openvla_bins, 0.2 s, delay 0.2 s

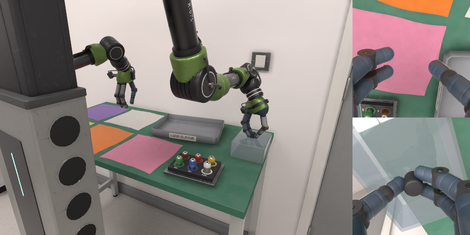R 308 64 912, 0 94 35, -63 -27 72, 11, tips 0 -14 145, 12 12 146, -12 15 147. L -207 -65 976, 0 94 34, 41 -31 86, 39, tips 0 29 145, 12 -27 146, -12 -28 146. Base. Camera 469, 0 -94 -35

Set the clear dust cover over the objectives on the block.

118 123 121 127 108 119 0 128 128 127 128 128 127 128 127 127 128 128 128 128 128 128 80 128 128 128 128 128 128 128 128 128 128 128 128
